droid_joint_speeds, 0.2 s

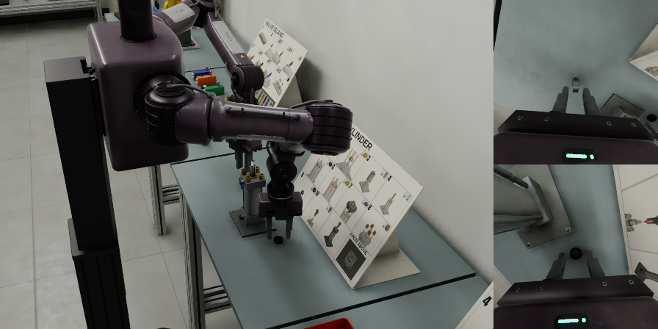R joints 90 28 -125 112 -57 -12 95, 358 -108 26, 0 0 -100, 97 -26 0, 39. L joints 98 42 -125 122 -62 -10 9, 353 169 76, 0 0 -100, 40 -92 0, 27. Torso joints 826. Base. Camera -108 -1211 966, 28 81 -52, 95 -32 0

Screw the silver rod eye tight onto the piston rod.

[-0.09, -0.03, -0.03, -0.09, 0.07, -0.06, -0.05, 0.64, 0.00, 0.00, 0.00, 0.01, 0.00, 0.00, 0.00, 0.75, 0.000, 0.000, 0.000, 0.00]
